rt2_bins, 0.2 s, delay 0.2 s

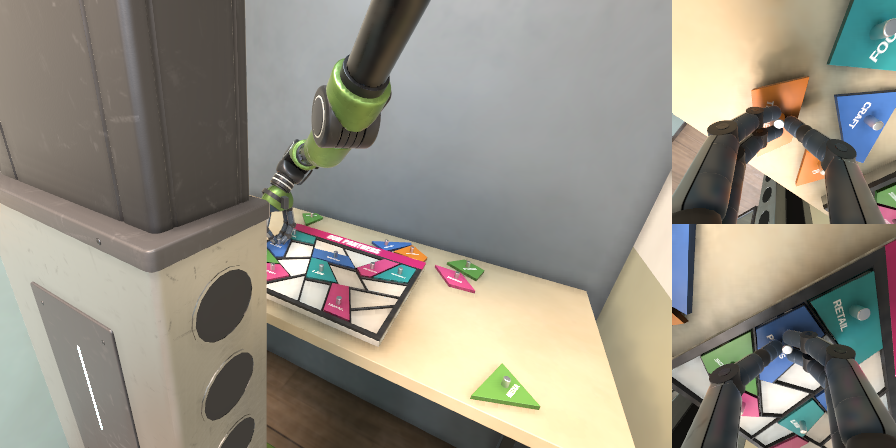R 403 211 843, -2 -4 -100, 92 -38 0, 1, tips 0 -10 145, 12 7 146, -12 9 146. L 281 429 829, 0 0 -100, 65 -76 0, 1, tips 0 8 145, 12 -12 147, -12 -7 147. Base. Camera -284 -296 1267, 83 40 -40, 46 -88 8

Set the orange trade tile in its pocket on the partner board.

0 128 128 128 128 128 128 255 128 128 128 128 128 128 128 128 128 128 128 133 128 128 128 255 128 128 128 128 128 128 128 128 128 128 128 128
